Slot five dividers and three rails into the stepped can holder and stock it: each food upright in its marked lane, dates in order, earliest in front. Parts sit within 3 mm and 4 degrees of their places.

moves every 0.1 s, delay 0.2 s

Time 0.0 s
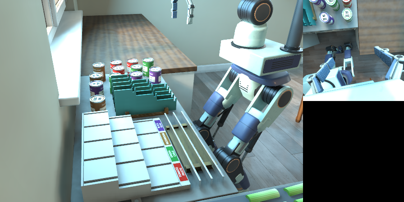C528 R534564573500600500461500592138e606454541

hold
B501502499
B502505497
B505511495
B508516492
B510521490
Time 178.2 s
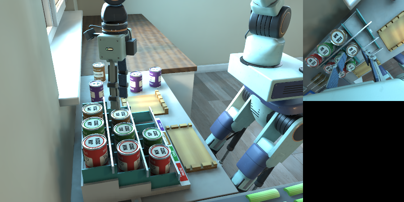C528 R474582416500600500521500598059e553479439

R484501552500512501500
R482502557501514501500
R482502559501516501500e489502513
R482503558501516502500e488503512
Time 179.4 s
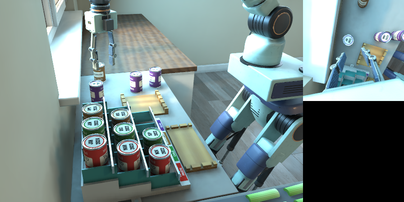C528 R451583489496600506577500564059e534485461

R482502560502516501500
R482502560502516501500e477527528
R483502556502515502500e479528530
R483503553502514502500e482530534
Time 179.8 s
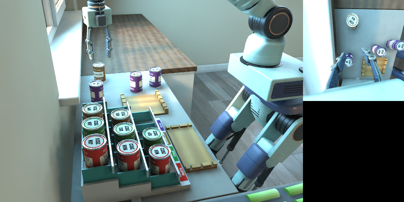C528 R443584515496600509590499544059e524496473

R486509545501510501500e486530532
R489516535501506501500e489526527
R493521523501503501500
R495522514
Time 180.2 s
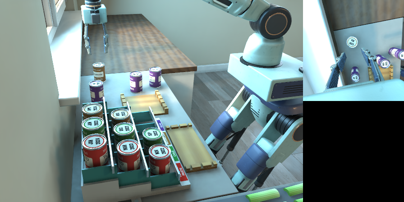C528 R436588534497599511596499529059e517509488

R497517506
R499511503
R499505501
hold
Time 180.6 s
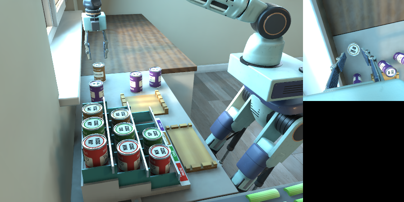C528 R435596539497599511596500529059e515514491

hold
hold
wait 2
R501506499500500500512
R501512499
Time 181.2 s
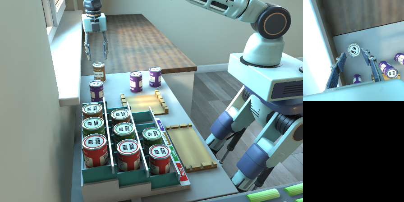C528 R435596539496599512596500529059e515514491

R500514500
R500513502
R500516502
R499519502
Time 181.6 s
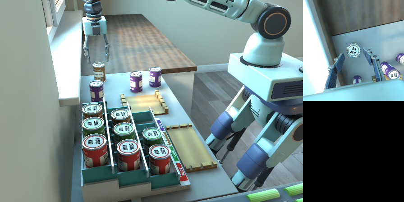C528 R435601538496599512596500529071e514516491

R499516502
R499509501
hold
hold
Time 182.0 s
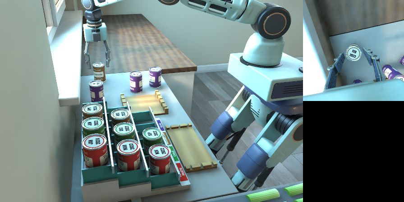C528 R435607539497599512596500529071e514519491

hold
R500500500500500500468
hold
hold
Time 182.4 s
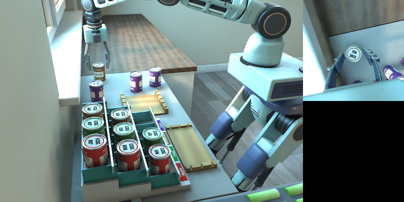C528 R435608539496599512596500529071e514519491

hold
hold
hold
hold
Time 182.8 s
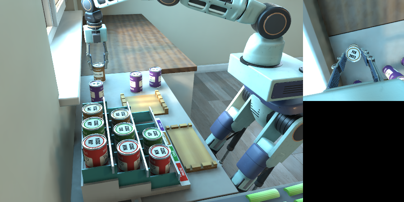C528 R435608539496599512596500529053e514519491

hold
R500493500
R501485499
R503472495
R506463489
R510461478500496500500
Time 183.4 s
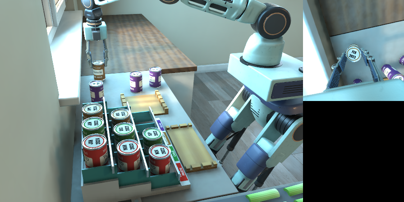C528 R435602539496599512596500529053e515515490

R515468469500491500500
R520477458500483499500e520460463
R524485449500475499500
R526490445500471499500
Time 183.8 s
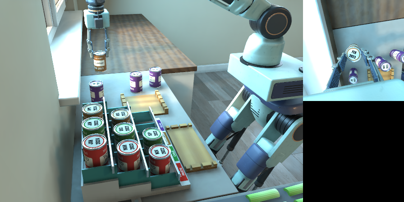C528 R442588526494599511591501542053e522498478

R527492444500470499500
R527493444500469499500
R527493444499469499500
R526492444499469499500
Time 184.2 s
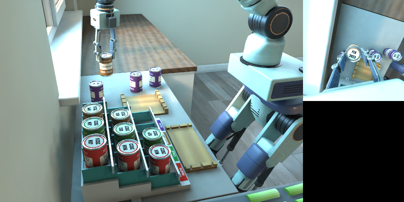C528 R453584502490599508563500577053e536481466

R526492444500470499500
R526492445500470499500
R527492444499469499500
R527492445499470499500
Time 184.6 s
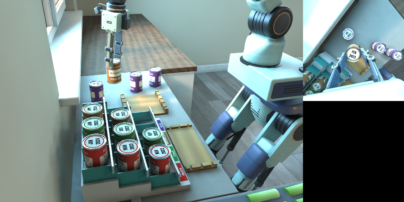C528 R464582480488599504527500596053e547473463

R527493444500470499500
R527493444500470500500e522490494
R526493446499470500500
R527492445499470499500
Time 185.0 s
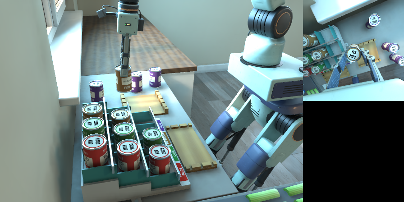C528 R476579456488599498481499598053e559466461

R526493445500470499500
R524495450500474500500
R521499456499478500500
R518508464499485499500
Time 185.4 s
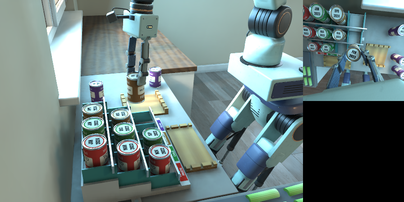C528 R488576430490599493437499578053e568462459

R513518473500491499500
R508524483
R504523491
R502517497
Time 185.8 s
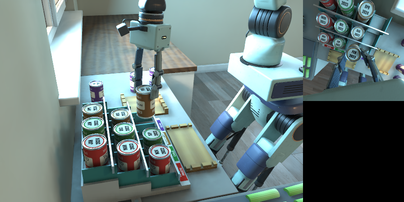C528 R495583417493599492425500567053e567464455

R500510500
R500504500
hold
hold
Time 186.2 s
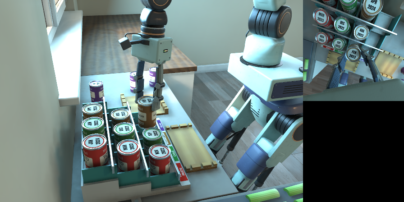C528 R495588417492599492426500567053e565466453

hold
hold
R500505501
R500511500
R500520500
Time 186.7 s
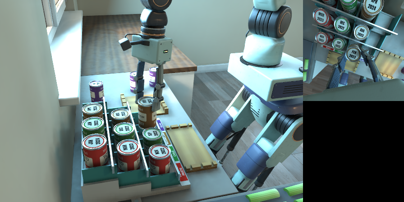C528 R495589417492599492426500567053e564466453

R500526500
R500527500
R500521500
R500514500
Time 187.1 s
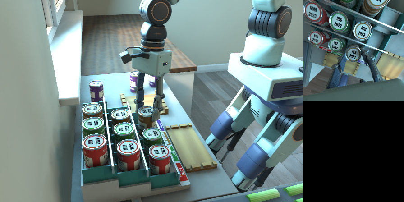C528 R495600417493599492426500567053e559470450

R500509500
R500503500
hold
R500501500500500500500
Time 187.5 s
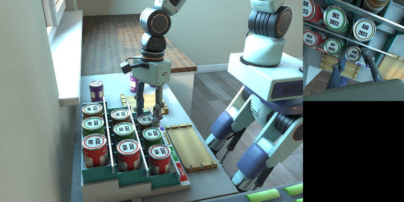C528 R495604417492599492426500567053e557471448

hold
hold
R500501500500500500510
R500500500500500500507
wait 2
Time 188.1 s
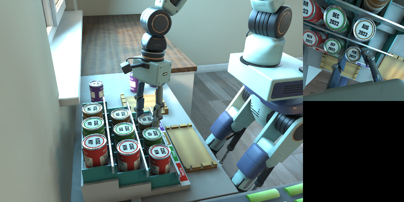C528 R495604417492599492426500567059e557471448

hold
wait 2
R500494500
R500485500
R500472501
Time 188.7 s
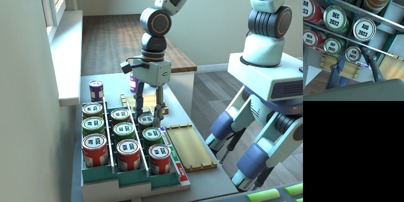C528 R495603417492599492426500567060e557471448

R499462503e519487509
R495460508
R490465514500501500500
R482475524501504499500
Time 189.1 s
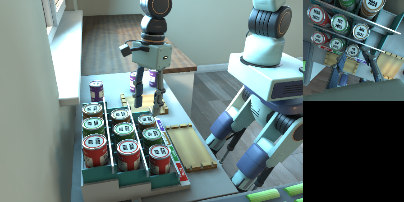C528 R495590418492599491426500567060e563467452

R476486533501507498500
R469496541501511498500
R465501547502514498500
R463504550502515498500
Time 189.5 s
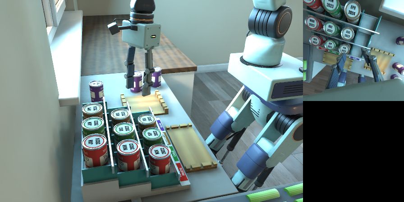C528 R484581431493599493433500574060e562465457

R463505550502515498500
R464504549501514498500
R464503550501514498500
R463504551501515498500
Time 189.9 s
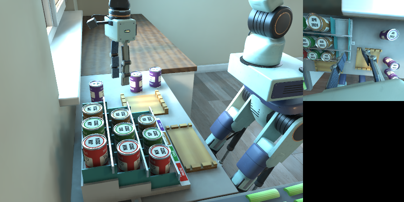C528 R468583453496600497451501587060e549472460

R463504550502515499500
R465504548502514499500e469527511
R469505543501512499500e471528513
R474511536500510499500e474527514
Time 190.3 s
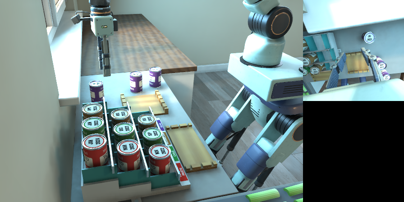C528 R452584475499600499471500596060e535483465

R480517528500507499500e478525513
R487521516500504500500
R493523509
R497518504
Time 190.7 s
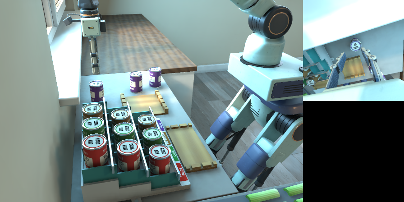C528 R443591487501600499482501598060e525494471

R499511501
hold
R500502500
hold
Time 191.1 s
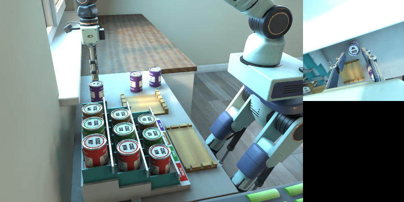C528 R442596488500600499482501598060e523496471

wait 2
R500503500500500500512
R500508500
R500516500
R499520500
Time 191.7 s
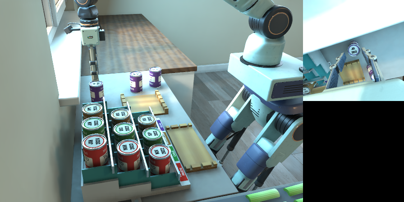C528 R442597488500600500482500598066e523497471

R499520500
R499516500
R500511500
R500507500
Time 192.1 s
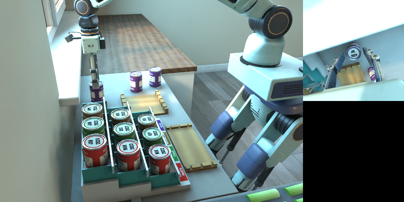C528 R442606488500600500482500598072e521500471

hold
hold
hold
R500500500500500500468
hold
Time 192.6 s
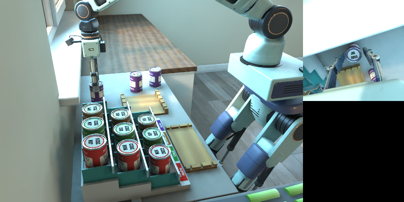C528 R442608488500600500482500598072e520502472

hold
hold
hold
hold
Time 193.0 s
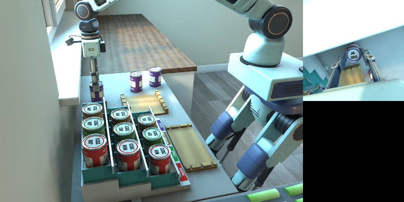C528 R442608488500600500482500598053e520502472

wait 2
R500494500
R500486499
R501472495
R502461490
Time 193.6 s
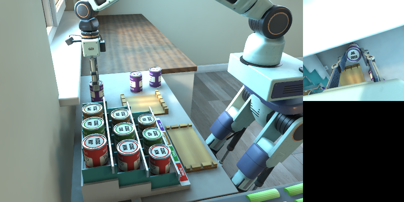C528 R442605488500600500482500598053e521500472

R504456480501499500500
R505457469
R507464458500499500500
R508470451
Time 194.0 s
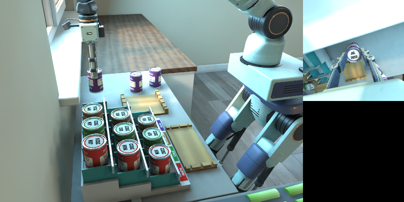C528 R443590481500600500481500598053e525494469

R509474447500499499500
R508476445500498499500e511496476
R508477446
R508478448
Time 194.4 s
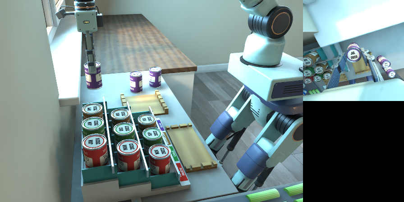C528 R447576457500600500479500598053e533487458

R507481454499499500500
R506485460
R505492467
R505500473500499500500
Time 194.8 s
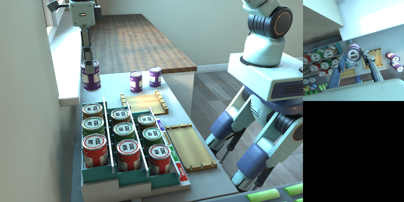C528 R450569438500600500478500598053e536487452

R503511482
R501517489
R500516495
R500510498
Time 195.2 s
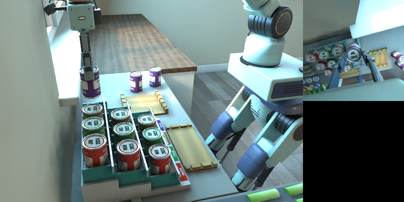C528 R452572427500600500477500597053e537489447

hold
hold
hold
hold
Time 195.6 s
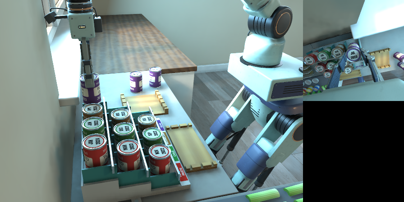C528 R452574427500600500477500597053e537489446

hold
R500504498
R500508497
R500510497
R500510499
R500516500
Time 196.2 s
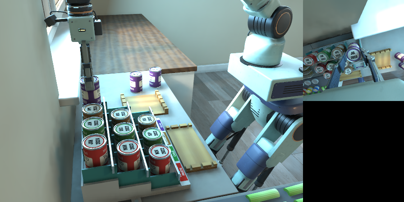C528 R452577426500600500477500597053e536490446

R500523500499499500500
R500524500
R500519500
R500512499
